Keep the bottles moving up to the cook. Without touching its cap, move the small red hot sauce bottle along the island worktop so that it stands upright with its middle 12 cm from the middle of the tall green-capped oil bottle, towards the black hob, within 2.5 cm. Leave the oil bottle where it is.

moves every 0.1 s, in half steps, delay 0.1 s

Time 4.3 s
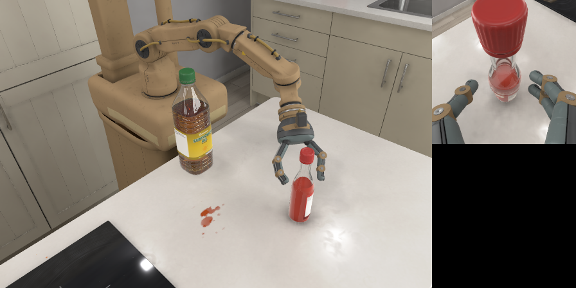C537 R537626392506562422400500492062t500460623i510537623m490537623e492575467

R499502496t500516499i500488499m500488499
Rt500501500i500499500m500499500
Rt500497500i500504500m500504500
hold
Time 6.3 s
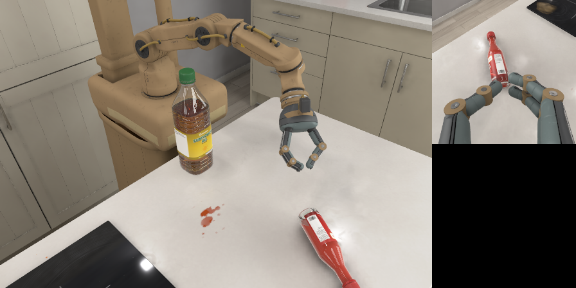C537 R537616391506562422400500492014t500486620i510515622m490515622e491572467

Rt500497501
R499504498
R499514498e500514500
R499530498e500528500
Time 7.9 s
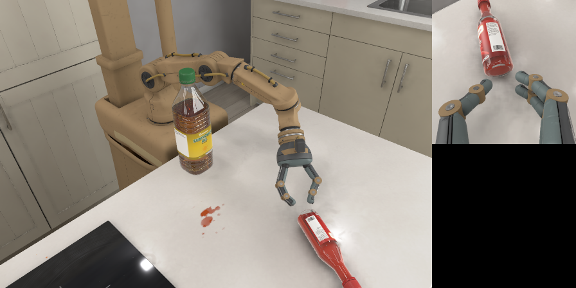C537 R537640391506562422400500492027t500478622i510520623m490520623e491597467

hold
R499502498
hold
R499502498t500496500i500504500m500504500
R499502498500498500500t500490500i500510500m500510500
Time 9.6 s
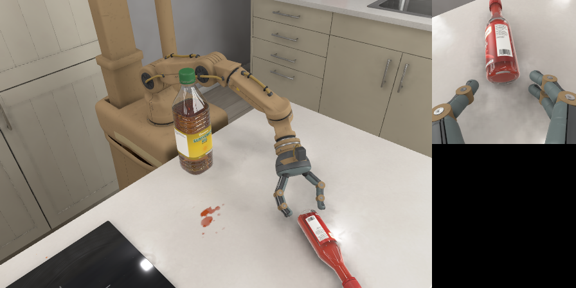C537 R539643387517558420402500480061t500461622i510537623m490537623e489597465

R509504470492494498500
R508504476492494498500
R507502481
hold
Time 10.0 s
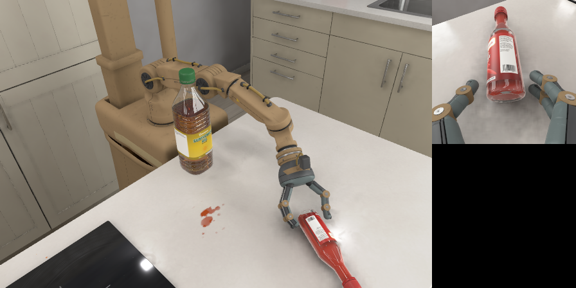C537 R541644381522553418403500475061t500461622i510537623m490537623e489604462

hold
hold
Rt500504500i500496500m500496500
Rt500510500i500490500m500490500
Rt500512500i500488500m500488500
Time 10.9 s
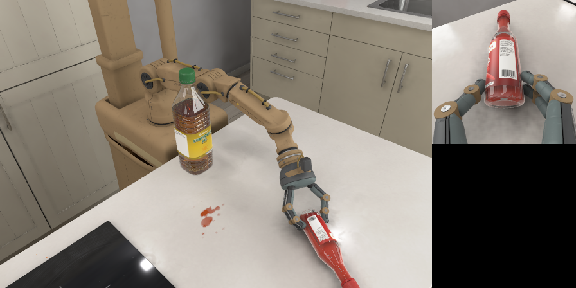C537 R541644380522552418403500474041t500472623i510526624m490528624e489606462

Rt500510498i500494499m500493499
R497500502m500493499
R496500512503500501500t500511498i500491499m500489498
R495498528508502502500t500511498
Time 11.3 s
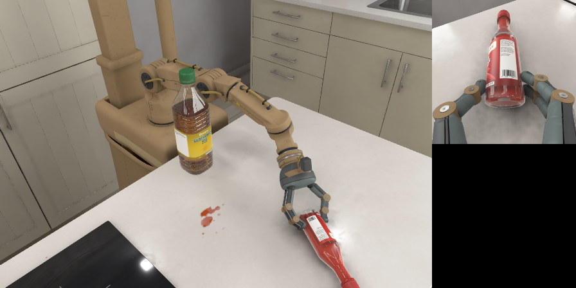C537 R541644380522552417403500474039t500473622i510526623m490528623e489605462

R491498547515502504500
R484498566521504505500i500492498
R478496582526506506500t500512497
R476496593526504506500
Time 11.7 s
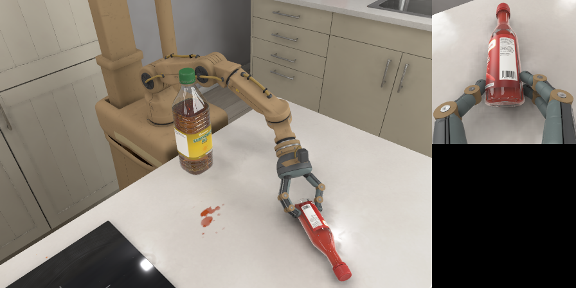C537 R539644390519560423403500476038t500473622i510525623m490527623e489594466

R473498596525504505500
R469500593525504505500
R468500592523504506500
R466498593521502505500
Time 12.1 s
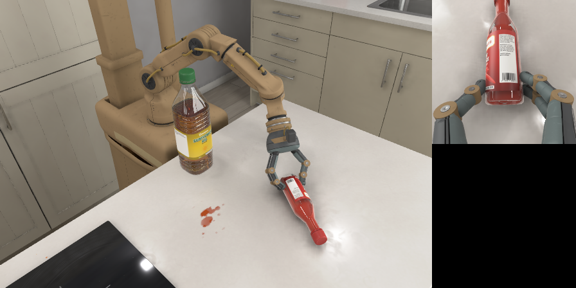C537 R534644411515574434402501479038t500473622i510525622m490527623e485580475

R464500592519502504500
R462500591519502504500
R461500589518500505500
R459500589518498505500
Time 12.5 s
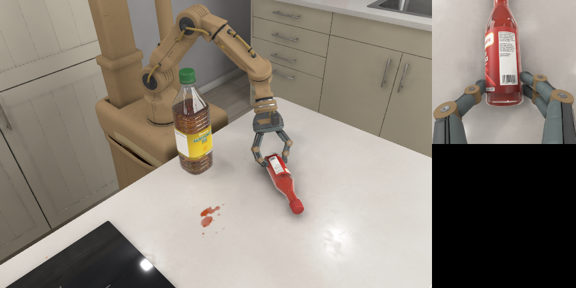C537 R527643431512582444402501480038t500473622i510525622m490527623e479570484

R456500588518498505500
R455502584515498504500
R459502571514498503500
R468500556512498504500
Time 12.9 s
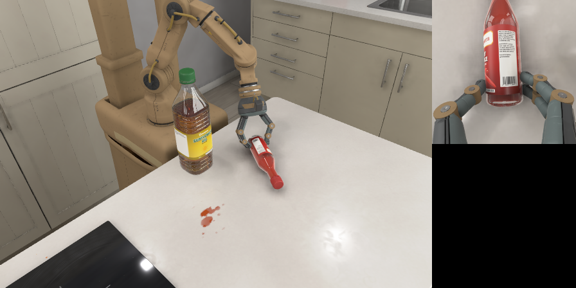C537 R517643451511588453402500478038t500473622i510525622m490527623e470563492

R476502540509498503500
R485502525
hold
R498502501
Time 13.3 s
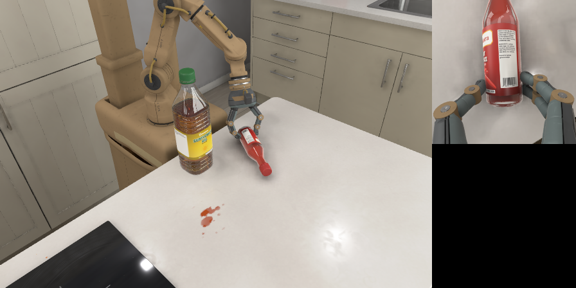C537 R512643461511590458403500476038t500473622i510525622m490527623e464560495

R499502498503500501500
hold
hold
R501500494507500503500t500507499i500496500m500494499
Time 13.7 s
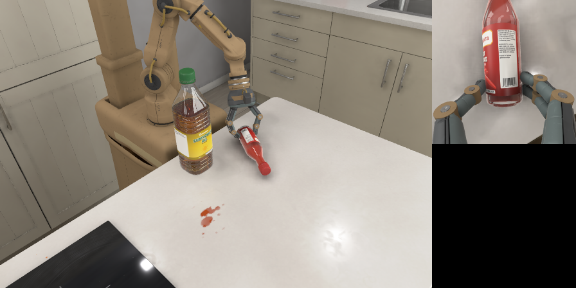C537 R512643461510590459403500476038t500473622i510525622m490527623e464560495

R502500492512500504500t500501500i500499500m500499500
R504500485518500505500t500499500i500501500m500501500
R505500479523500506500t500499500i500501500m500502500
R506500474531500506500t500498500i500502500m500502500
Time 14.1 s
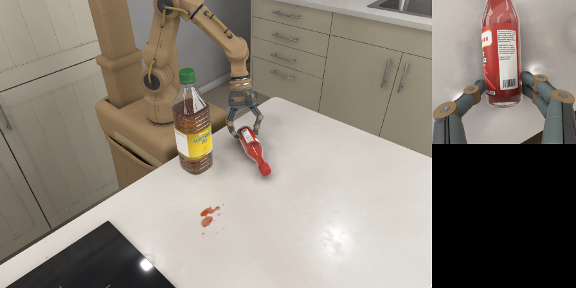C537 R512643460508594466403500476041t500471622i510526622m490528623e465561494

R506498474534498508500t500498500i500502500m500503500
R508498473534498508500t500493500i500508500m500507500
R508500473534498508500t500492500i500508501
R506502474534498508500t500494500
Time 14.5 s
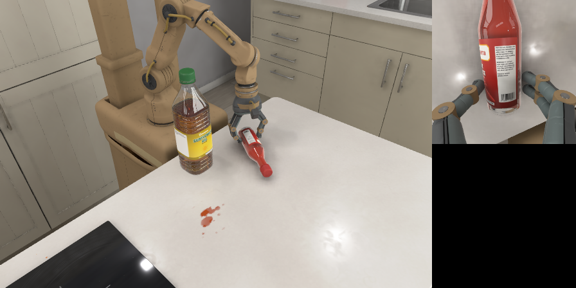C537 R513643455502600490403500476047t500468622i510529622m490531623e470564486

R506504474534498508500t500498500
R505504475533498509500
R504504478530498509500
R505502482523500506500
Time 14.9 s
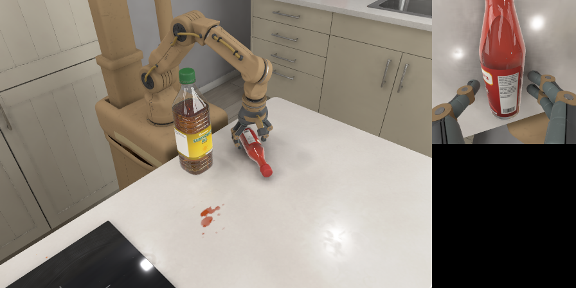C537 R515644451495598517403500475058t500463622i510535623m490535623e478574474

R503502486517500503500
R500502493508500502500
hold
hold
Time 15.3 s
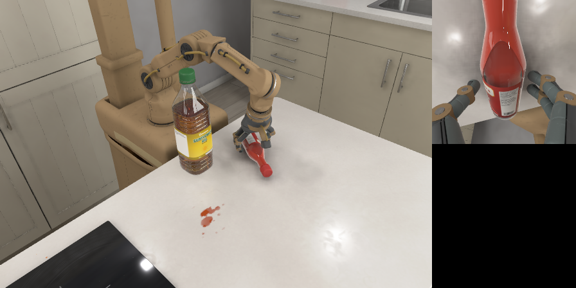C537 R515644448492595530403500474058t500463622i510535623m490535623e481582467

R499504498t500503500i500497500m500497500
R499508498t500508500i500492500m500492500
Rt500512500i500488500m500488500
Rt500512500i500488500m500488500
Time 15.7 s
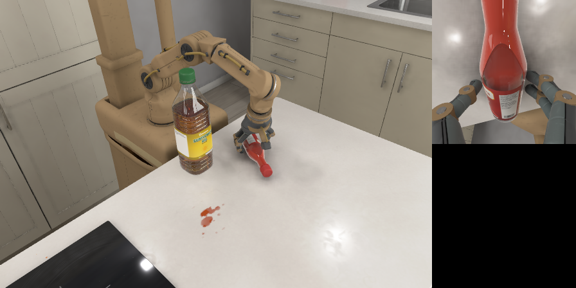C537 R515645448492595530403500475049t500468622i510531624m490531623e482582467

Rt500504499i500497499m500497499
Rt500511497i500492498m500492498
Rt500521493i500484495m500485495
Rt500526490i500480494m500480494
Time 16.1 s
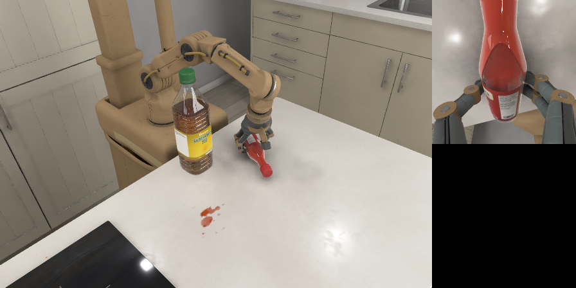C537 R515645448492595530403500475040t500472622i510527623m490527623e482582467

R499496498
R499490498t500526490i500478494m500479494
R499480498
R499468498
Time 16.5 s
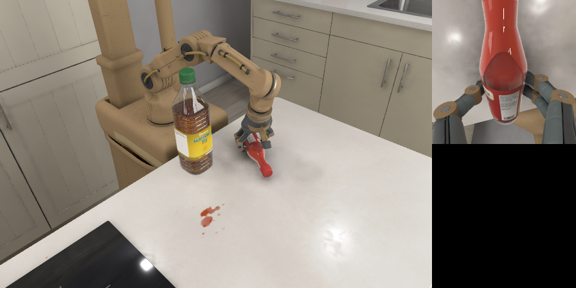C537 R515644448492595530403500474038t500474622i510526623m490526623e482582467

R499456498i500478493
R499452498502500499500
R499468498
hold
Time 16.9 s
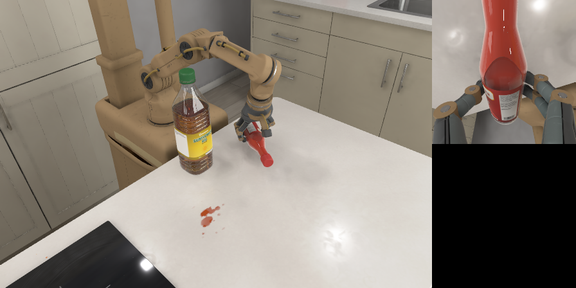C537 R516635448493595530403500475038t500474622i510526623m490526623e481581468

R497498499
hold
hold
R495494486493494497500
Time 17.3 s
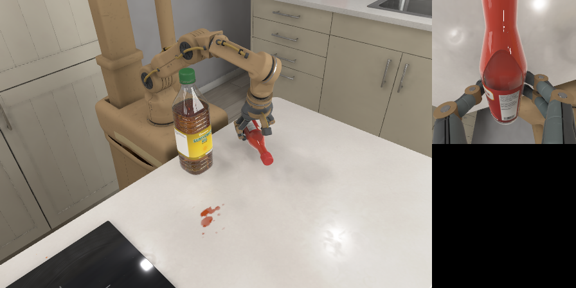C537 R515635448492595530403500475038t500474622i510526623m490526623e481581468

R493486476486488497500
R492476467479484495500
R491466458474480491500
R490460453472478487500
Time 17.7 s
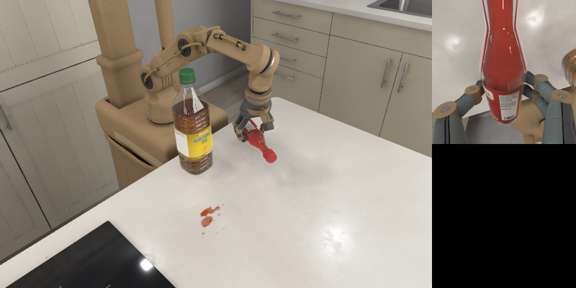C537 R514631442493598518406500465038t500474622i510526623m490526623e480579469

R491458451472478487500
R491456448474478486500
R490454446474478486500
R488454443474478484500
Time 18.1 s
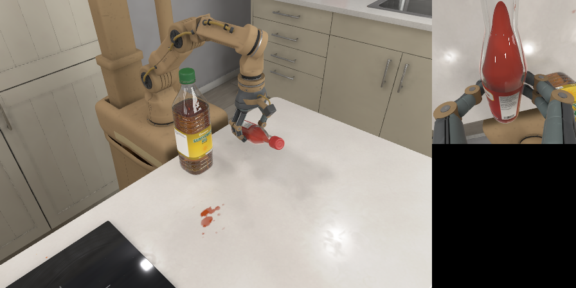C537 R513622431502600497414501450038t500474622i510526623m490526623e476575470

R484456441476476482500
R477460438477476484500
R471464440479476483500
R464470440480474482500
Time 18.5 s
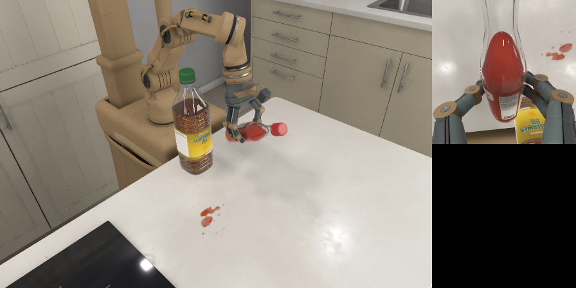C537 R509613418516597482424500435038t500474622i510526623m490526623e470571470

R458476442480474482500
R450486444483474482500
R442494450485472481500
R435502457485474478500
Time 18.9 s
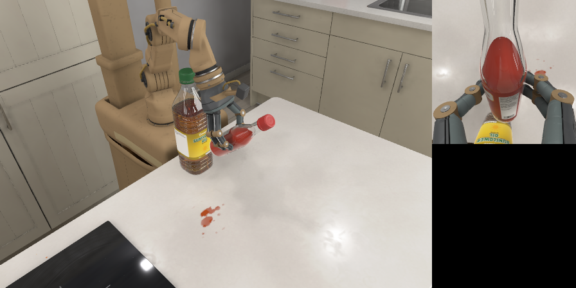C537 R500609405534590475439501421038t500474622i510526623m490526623e462569468

R429510466484476477500
R423518480483478475500
R421524491485480474500
R423528501485484471500
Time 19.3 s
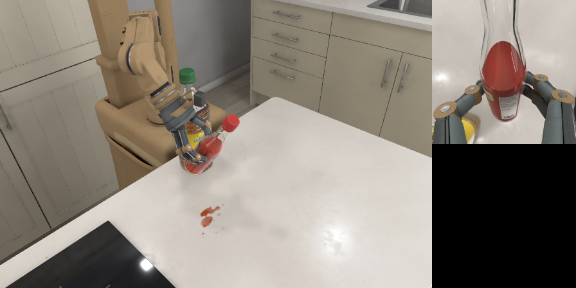C537 R484611399555579473455501411038t500474622i510526623m490526623e451567468

R427532511487488470500
R432534522486492468500
R437534528486494468500
R446532531487496470500
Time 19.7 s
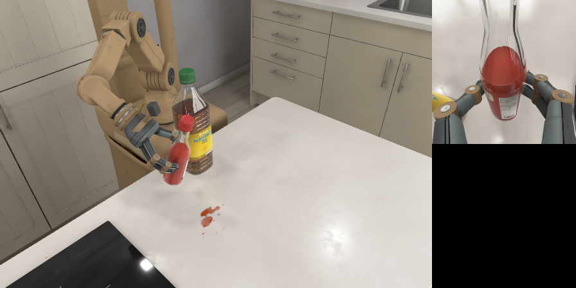C537 R469618403575559470462501407038t500474622i510526623m490526623e440567469

R458532534488498472500
R468532531490500475500
R474530530493502478500
R481530525493502483500
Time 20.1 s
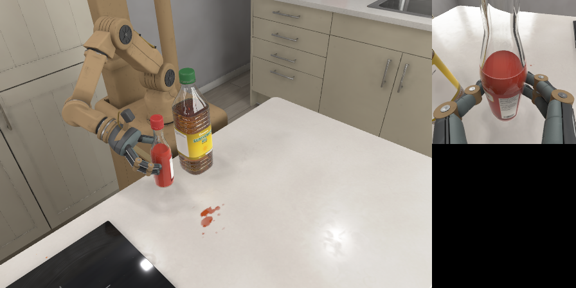C537 R459625410585539465462500408038t500474622i510526623m490526623e432570468

R486530522493502486500
R491532516496500491500
R497530509498500494500
R498520504
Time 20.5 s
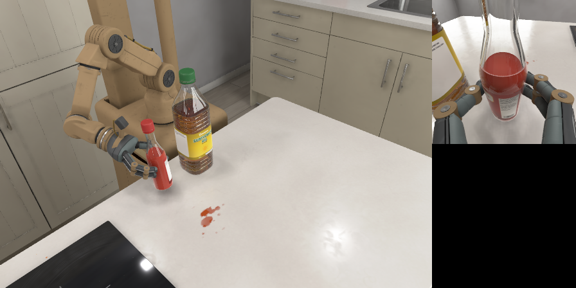C537 R456631414588528462460500408038t500474622i510526623m490526623e426574465

R500510500
R502504499
hold
hold
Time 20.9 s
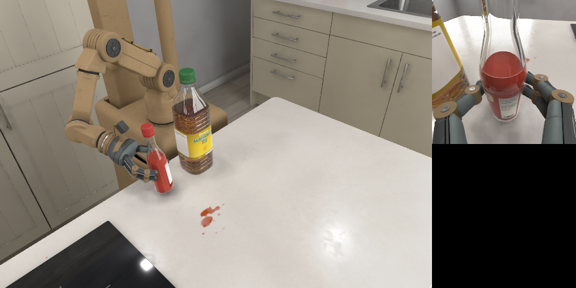C537 R456634414588528462460500408038t500474622i510526623m490526623e424576464

R500500500
hold
R502500499502500503500
R503498498506500513500
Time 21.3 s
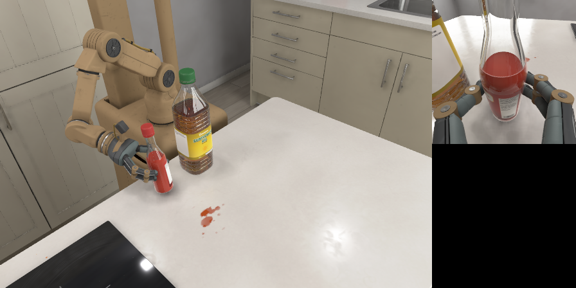C537 R456634414588528462460500408038t500474622i510526623m490526623e424576464

R503498498506500513500
R502502499503500508500
R502504499
R502502499500500500500
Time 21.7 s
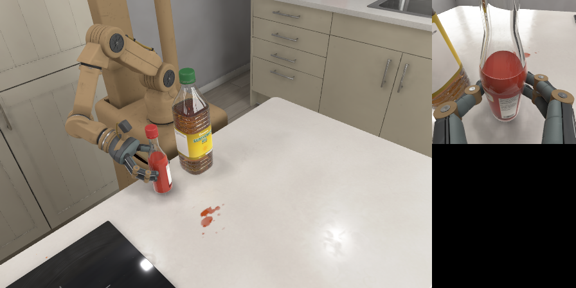C537 R457634414586536463460500408038t500474622i510526623m490526623e426574465

hold
R500500500
hold
R502502499t500513497i500489498m500489498
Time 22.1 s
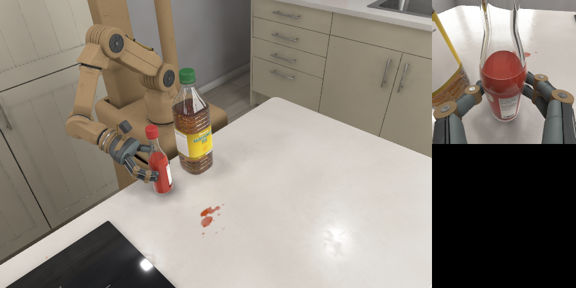C537 R457634414586535463460500408038t500474622i510526623m490526623e426574465

Rt500501500i500499500m500499500
R499502498t500499500i500501500m500501500
Rt500499500i500501500m500502500
R498498501t500499500i500502500m500502500
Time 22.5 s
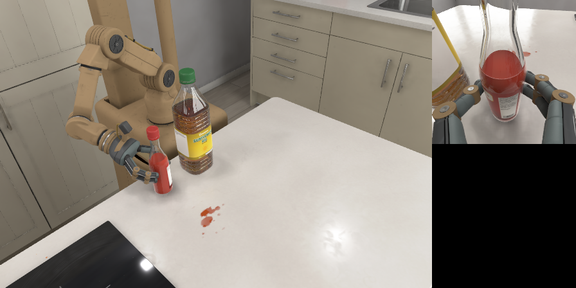C537 R456635414586535463460500408042t500471622i510528623m490528623e426574465

R498496501t500498500i500502500m500503500
R489492502t500492500i500508500m500508500
R477486508t500485500i500513500m500513500
R464470515t500483500i500517500m500516500
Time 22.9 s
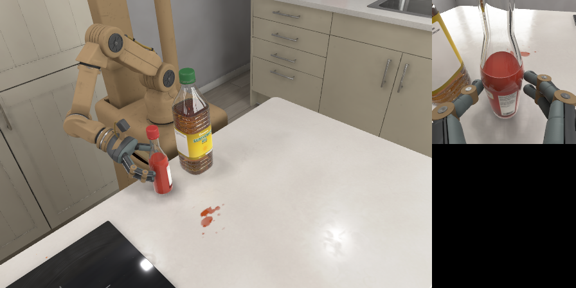C537 R454633415586535463460500408051t500467622i510532623m490532623e426574466

R451450521500502500500t500488500
R450440522
R455438519500502500500
R469452511502502499500
